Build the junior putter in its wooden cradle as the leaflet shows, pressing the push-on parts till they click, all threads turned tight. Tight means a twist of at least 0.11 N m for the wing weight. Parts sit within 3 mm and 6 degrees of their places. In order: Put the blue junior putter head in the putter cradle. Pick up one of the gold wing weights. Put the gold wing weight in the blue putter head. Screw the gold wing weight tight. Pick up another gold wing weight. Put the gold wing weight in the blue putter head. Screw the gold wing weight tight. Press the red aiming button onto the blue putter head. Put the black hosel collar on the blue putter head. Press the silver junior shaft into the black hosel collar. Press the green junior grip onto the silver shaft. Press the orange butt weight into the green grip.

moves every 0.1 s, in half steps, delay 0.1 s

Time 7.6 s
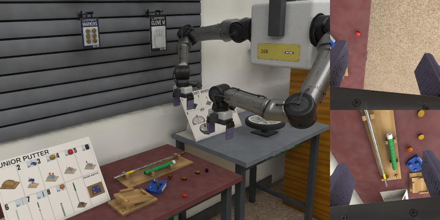C516 R519617664500600500561500421094e532530733 L552627579500600500561500421094e613587525

hold
R506492485501490498500 L514498487500496500500
R517482459505476496500 L538494466501488498500
R530472428508460493500 L568490438501480498500
R539462403510444489500 L587488419502472496500
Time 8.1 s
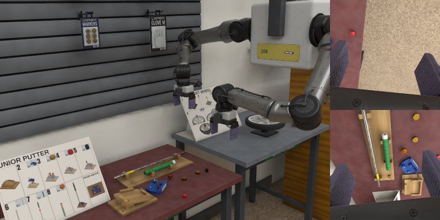C516 R522614656503600503573500431094e534544731 L559625572500600501567500426094e621588518

R543452390512434490500 L598486409504468497500e608498425
R542450387515432492500 L600484405504468497500
R538454396515438497500 L594486413502472496500
R530460410513446497500e444544372 L577490429502476496500
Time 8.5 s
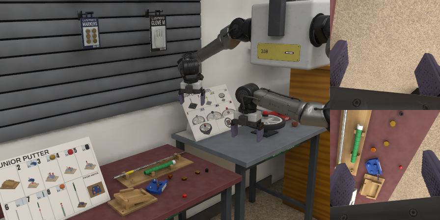C516 R530604633504599514596500472094e528572707 L580622553502600503582500442094e644587504

R528466424513454497500e429488389 L566490442503478499500
R524466427512456499500e422454390 L564490441503478499500
R526466423512454499500e425442383 L570490435502478496500
R527464422512452499500e436438375 L572490434504478497500
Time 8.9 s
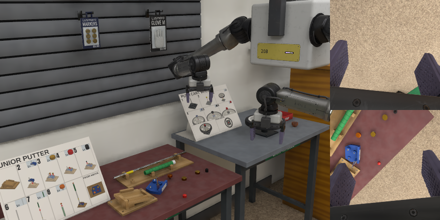C516 R536596617498597524600501506094e513566683 L594620540502600505590500457094e663581496

R530458412513448502500e446432355 L580488427503474499500
R535452397514440503500e460420333 L590486416503470499500
R539450385515434506500e476406324 L583486421504474497500
R538448382514432507500e496388325 L565488439503480499500
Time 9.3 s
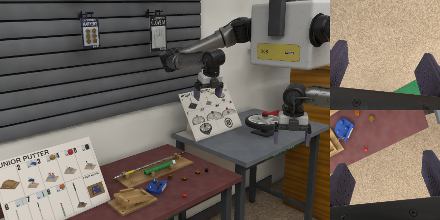C516 R544587596484594530588500548094e504549649 L612617523502600508597500475094e687567490

R533448387513434509500e515368335 L538496466503488499500
R534450389511436510500e534354351
R530456403508444511500e546368380 L501500498
R522466426505456507500e546396416
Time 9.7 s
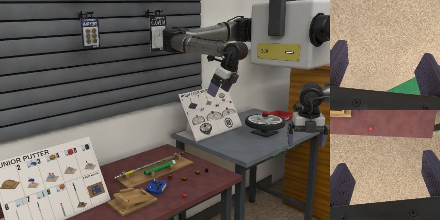C516 R551577573463589526557500582094e510521617 L617617519502600509598500480094e693562489

R513480457503474504500e529436456
R505492482e513472484
hold
hold
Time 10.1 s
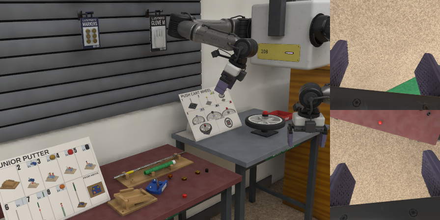C516 R552574567459588523547500588094e515512611 L617617519502600509598500480094e693562489

hold
B501500497
B502500491
B503500483
B504500475
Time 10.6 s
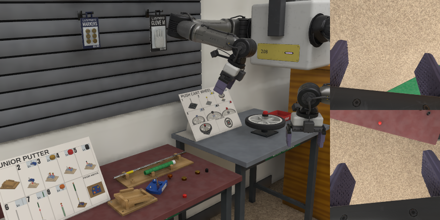C516 R550574569459588524550500587094e514512614 L614617519502600509597500478094e689562487

B506500467
B508500460
B510501453
B511502446
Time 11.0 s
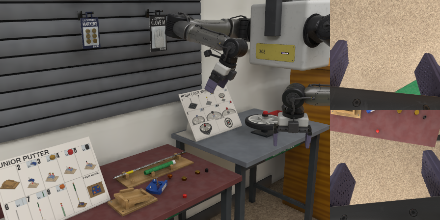C516 R543574577462588528559500580094e511512626 L600617521503600509594500467094e671562480

B513502439
B514502433
B515503429
B516505425
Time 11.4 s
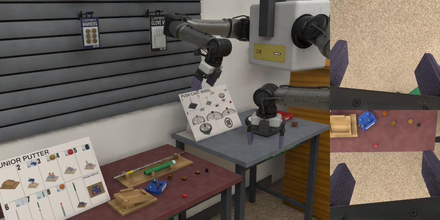C516 R531574592468588535574500568094e510512646 L577617525505600508586500449094e639562472

B517506421
B517507418
L499500502499500502500 B517508417
B517509416
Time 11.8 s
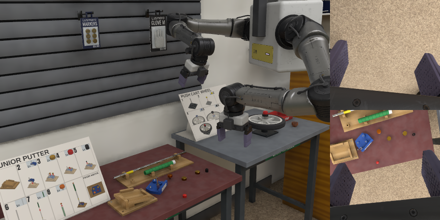C516 R523574611477588541588500548094e515512669 L551617535506600506572500430094e598562469

B517511415
B516512415
B515512416
B513512418
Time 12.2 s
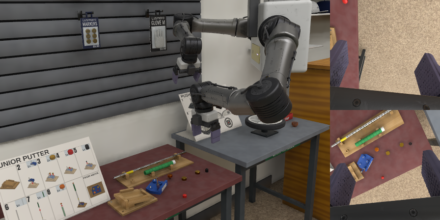C516 R519574631488588545597500525094e526512689 L527617551507600504552500414094e557562474

B511513421
B510513425
B509512429
B508512434
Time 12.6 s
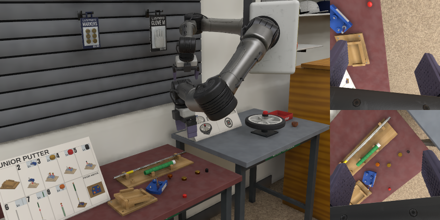C516 R521574646498588547600500505094e537512700 L514617565508600503534500406094e531562483

B507511439
B505510445
B503509452
B503507459
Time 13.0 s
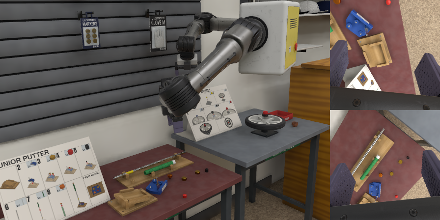C516 R527574659507588546599500486094e555512709 L504617581508600501515500401094e502562499

B503506467
B502505474
B501503482
B500501491
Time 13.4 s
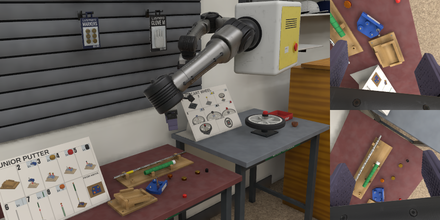C516 R530574664510588546598500478094e562512712 L501617588509600501507500400094e492562507

hold
hold
hold
hold
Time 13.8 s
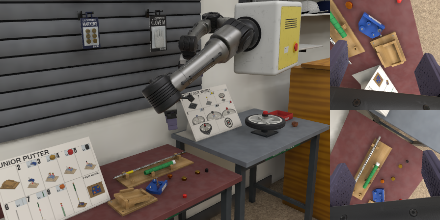C516 R530574664511588546597500477094e563512712 L501617589508600501507500400094e492562507

hold
hold
R500508500e500508500 L500508500e500508500
R500520500e500520500 L500520500e500520500
R500534500e500534500 L500534500e500534500
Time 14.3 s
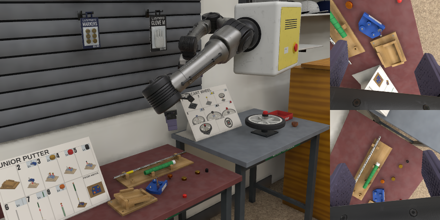C516 R530576664511588546597500477094e563514712 L501619589508600501507500400094e492564507

R500546500e500544500 L500546500e500542500
R500556500e498552499 L500556500e502550501
R500554500e500550500 L500554500e502550501
R500544500e500546500 L500546500e500546500
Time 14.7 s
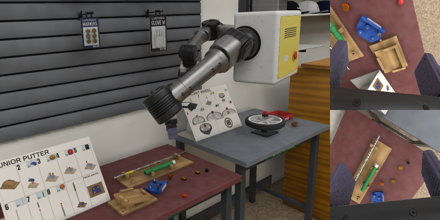C516 R530587664511588546597500477094e563524712 L501630589509600501507500400094e493574507

R500542500e500544500 L500542500e500544500
R500542500e500542500 L500542500e500542500
R500542500e500542500 L500540500e500542500
R500540500e500542500 L500540500e500542500
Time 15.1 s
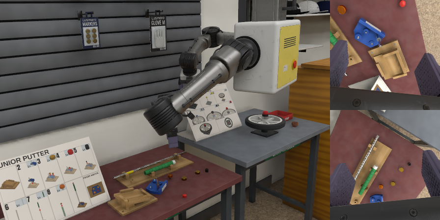C516 R530596664511588546597500477094e563534712 L501639589509600501507500400094e492583507

R500542500e500542500 L500542500e500542500
R500542500e500542500 L500542500e500542500
R500538500e500540500 L500538500e500540500
R500528500e502532501 L500528500e498536499
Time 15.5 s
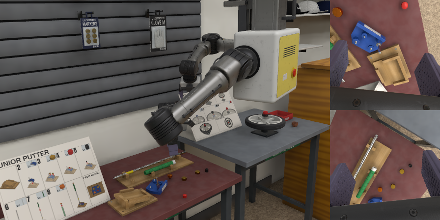C516 R530605664511588546597500477094e563543712 L501647589509600501507500400094e493592507

R500516500e502518501 L500516500e498522499
hold
hold
hold
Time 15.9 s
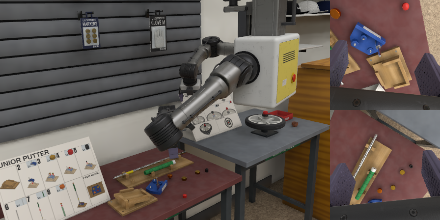C516 R530607664511588546597500477094e563545712 L501649589508600501507500400094e492595507

hold
R500500500 L483508498504500500460
L462520496508500502460
L441542492513498502460
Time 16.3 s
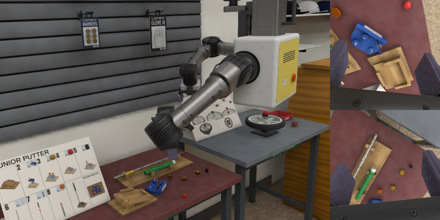C516 R530607664511588546597500477094e563545712 L497651589508600504507503400094e493594506

L432562492517498502500
L435578491517498502460
L446584492514498503460
L466574496508500502465
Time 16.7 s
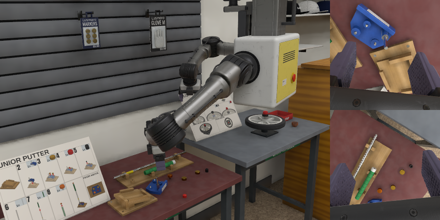C516 R530607664511588546597500477094e563545712 L484666587507599515508514401064e495595504

L485556499504500502500
L496530500
hold
hold
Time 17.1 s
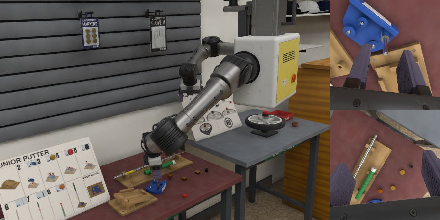C516 R530607664511588546597500477094e563545712 L482674587506598516508516402038e496598505

hold
hold
L503520504
L503542508
L503554511
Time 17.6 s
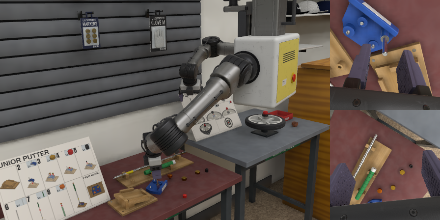C516 R530607664511588546597500477094e563545712 L482676587506598516508516402038e497601506

L503554511
L503550508
L502542505500500500462
L501524503
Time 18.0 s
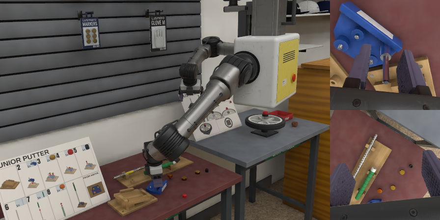C516 R530607664511588546597500477094e563545712 L483688589506598516508516402038e499607511

hold
L500500500
hold
hold
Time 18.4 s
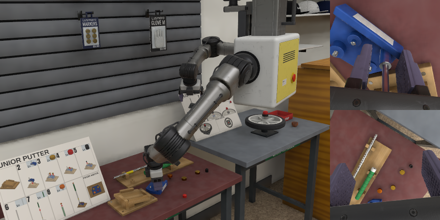C516 R530607664511588546597500477094e563545712 L483689589506598516508516402027e499608511

hold
hold
L500498500
L498482499
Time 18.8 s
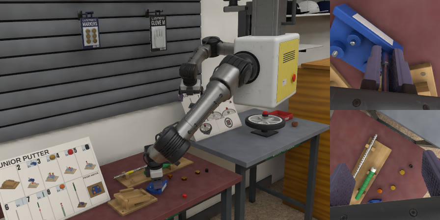C516 R530607664511588546597500477094e563545712 L483689589506598516508516402014e499608511

L496460495500502500500
L480442483496510500500
L463434467491520500500
L445436454487528500500
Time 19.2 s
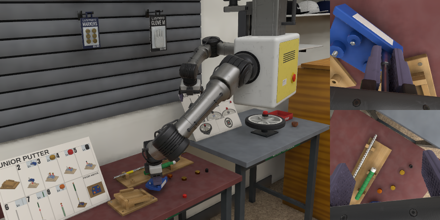C516 R530607664511588546597500477094e563545712 L481681587507599513503513401014e496601508

L434446444484534501500
L427460436480538503500
L426472435480540503500
L427484436482538504500e485472499
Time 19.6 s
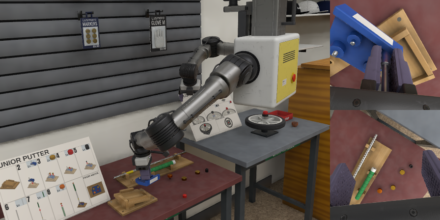C516 R530607664511588546597500477094e563545712 L467671574508600498477500403014e492592506

L434496444484534505500e488480501
L452510457488524505500
L473520475494514504500
L489516490496508503500
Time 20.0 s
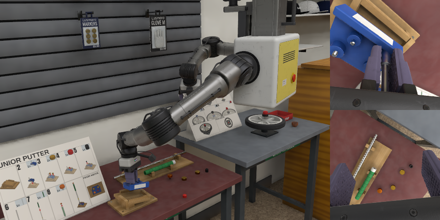C516 R530607664511588546597500477094e563545712 L455671564503599487457490410014e490590506

hold
hold
hold
hold
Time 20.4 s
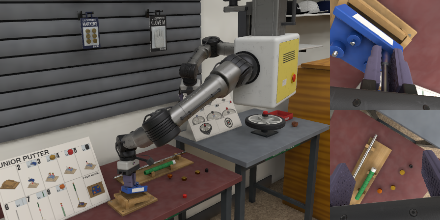C516 R530607664511588546597500477094e563545712 L454672563502599486455488411014e490591507

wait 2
L496504498501500498500
L496510495
L497512496
L498510499
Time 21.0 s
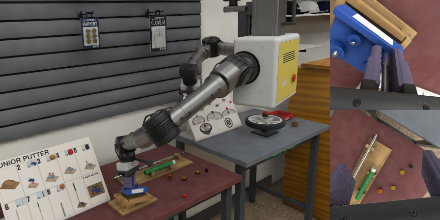C516 R530607664511588546597500477094e563545712 L453674562503599486455489411014e491592507

L499508502
L500504504
L501502507
L501502507503500499500
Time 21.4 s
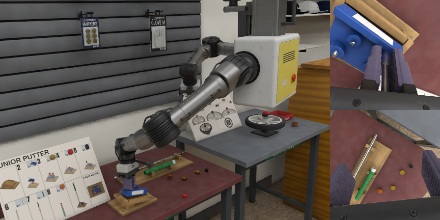C516 R530607664511588546597500477094e563545712 L454676563503599486455489411014e491593508

L499506502507500499500
L500512500513500500500
L499514497514500503500
L499512497514502503500
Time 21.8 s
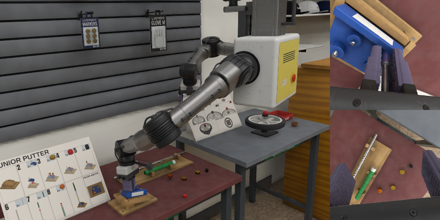C516 R530607664511588546597500477094e563545712 L453678562502600493455494411014e492592506

L499512497513502502500
L500510496511502501500
L499506497
hold
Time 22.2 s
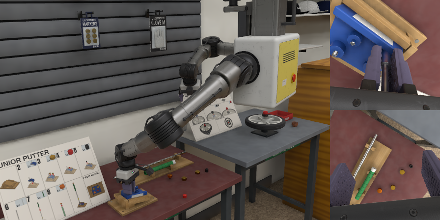C516 R530607664511588546597500477094e563545712 L453680562501600500454500411014e493592504

hold
hold
L500498500500500500500
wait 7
L500500500500500500514
hold
hold
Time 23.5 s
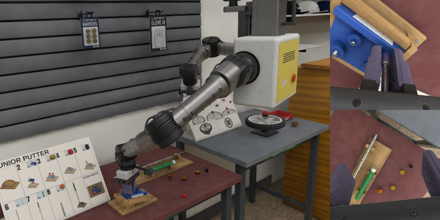C516 R530607664511588546597500477094e563545712 L453680562500600500454500411014e493592504

hold
hold
hold
L500494500
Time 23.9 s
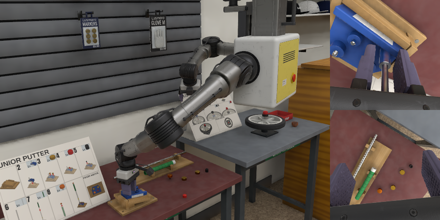C516 R530607664511588546597500477094e563545712 L453680562501600500454500411028e493592504

L500470500501500498500
L500444500
L500428500500498500500
L510428507500494500500
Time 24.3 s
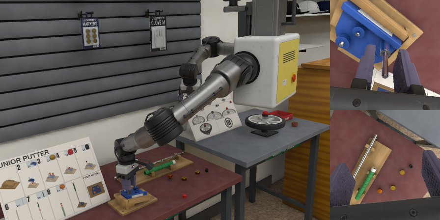C516 R530607664511588546597500477094e563545712 L453670562501600500454501411028e493586501

L537446533500480500500
L566468561500466500500
L589490581500456500500
L597504590500450500516
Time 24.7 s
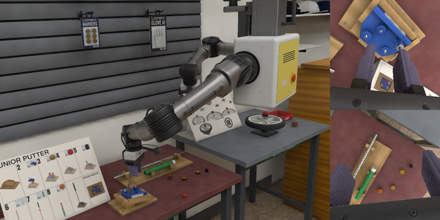C516 R530607664511588546597500477094e563545712 L465661573500600500474500403028e492586501

L601514592500446500500
L601520592500446500500
L601526592500446500500e507580564
L600532590500446500500
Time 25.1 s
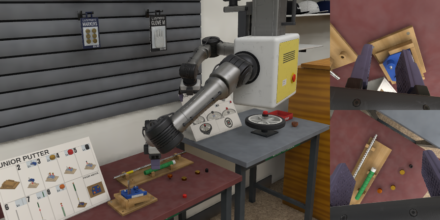C516 R530607664511588546597500477094e563545712 L487665592500600500513500401044e493602513

L598538589500448500500
L597546588501450498500
L590558582500452500500
L580568572500458500500
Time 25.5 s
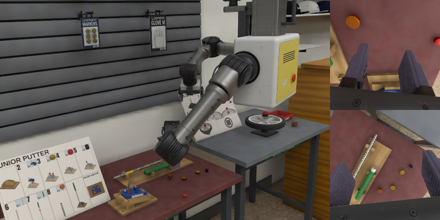C516 R530607664511588546597500477094e563545712 L507675611500600500549500413044e502622529

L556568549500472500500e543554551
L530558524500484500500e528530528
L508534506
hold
